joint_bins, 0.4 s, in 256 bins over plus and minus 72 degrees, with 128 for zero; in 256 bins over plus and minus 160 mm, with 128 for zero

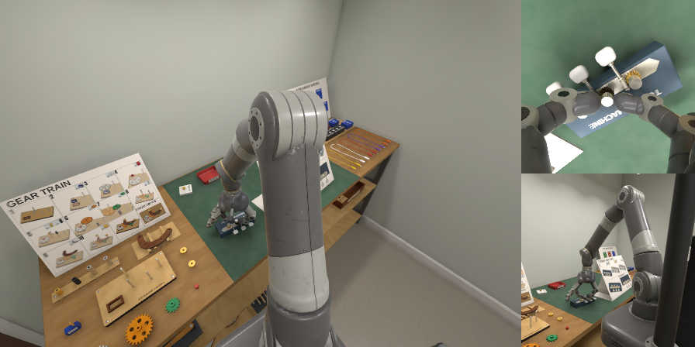R joints 27 25 18 118 -23 44 -65, 520 -87 48, 1 1 -100, 61 79 1, 14, tips 0 -20 157, 30 108 169, 0 18 160, -30 109 170. Torso joints 749. Base. Camera 12 112 766, 65 -40 -65, -53 -85 0

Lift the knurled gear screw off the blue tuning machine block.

113 125 110 132 143 119 195 27 128 127 129 128 138 121 128 129 128 128 136 121 128 128 128 128
